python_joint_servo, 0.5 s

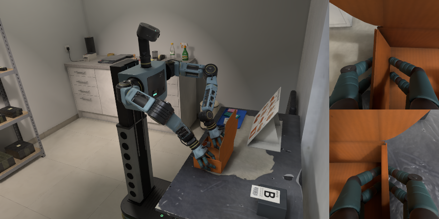R joints 88 24 -138 106 -160 62 34, 501 -130 34, 68 -5 -73, -3 -100 3, 4, tips 18 -10 129, 19 10 129, -19 10 129, -19 -10 128. L joints 88 20 -131 99 -139 55 19, 498 90 30, 50 3 -86, 2 -100 -2, 20, tips 18 16 129, 19 -20 130, -19 -21 130, -19 19 130. Torso joints 721. Base. Camera 829 -1134 856, -47 78 -41, 87 48 -7
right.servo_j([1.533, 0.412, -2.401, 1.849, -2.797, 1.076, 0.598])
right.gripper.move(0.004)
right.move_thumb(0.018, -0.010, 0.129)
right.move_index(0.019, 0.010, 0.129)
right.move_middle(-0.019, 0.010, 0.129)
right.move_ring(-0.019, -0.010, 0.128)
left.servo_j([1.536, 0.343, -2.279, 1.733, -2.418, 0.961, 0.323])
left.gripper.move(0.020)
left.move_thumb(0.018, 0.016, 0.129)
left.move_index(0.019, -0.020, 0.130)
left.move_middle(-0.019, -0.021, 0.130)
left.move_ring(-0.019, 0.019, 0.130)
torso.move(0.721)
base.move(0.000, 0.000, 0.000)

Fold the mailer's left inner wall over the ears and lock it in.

right.servo_j([1.514, 0.405, -2.405, 1.843, -2.845, 1.104, 0.628])
right.gripper.move(0.000)
right.move_thumb(0.018, 0.000, 0.125)
right.move_index(0.019, -0.007, 0.121)
right.move_middle(-0.019, -0.009, 0.119)
right.move_ring(-0.019, 0.003, 0.121)
left.servo_j([1.535, 0.352, -2.284, 1.739, -2.425, 0.957, 0.322])
left.gripper.move(0.000)
left.move_thumb(0.018, -0.008, 0.116)
left.move_index(0.019, 0.022, 0.104)
left.move_middle(-0.019, 0.023, 0.103)
left.move_ring(-0.019, -0.020, 0.106)
